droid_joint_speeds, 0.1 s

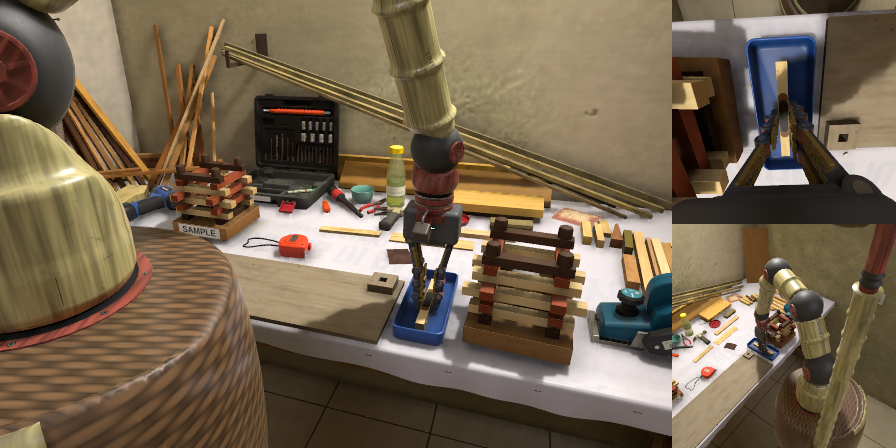R joints 46 36 40 80 0 23 -28, 428 -406 27, 0 0 -100, 30 95 0, 15. Torso joints 415. Base. Camera -325 -288 503, 92 6 -40, 5 -100 -3

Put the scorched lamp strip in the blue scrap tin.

[0.01, -0.03, 0.00, 0.03, 0.00, 0.00, -0.01, 0.75, 0.000, 0.000, 0.000, 0.00]
